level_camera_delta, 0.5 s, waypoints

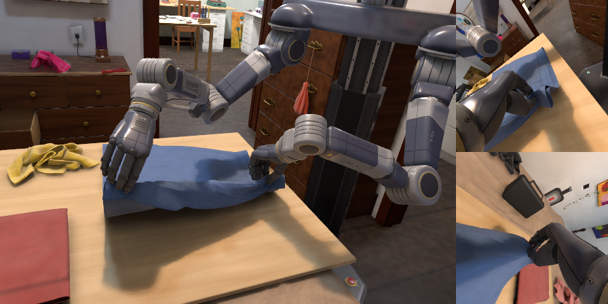R -168 386 584, -31 94 -16, 13 -12 -98, 0, tips 17 47 121, 21 62 126, 4 60 126, -13 54 122, -28 57 109. L 152 470 776, -3 99 10, 45 11 -89, 0, tips 14 -44 121, 16 -59 125, 4 -58 125, -13 -54 122, -28 -54 110. Base. Camera 568, 4 46 89, 100 -9 0

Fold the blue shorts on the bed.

R480449562495500498500t503523487i500478491m500490495r500500500l501499500 L492478526507500502500t505473486i503521492m500509496r500502499l500500500 B500500500
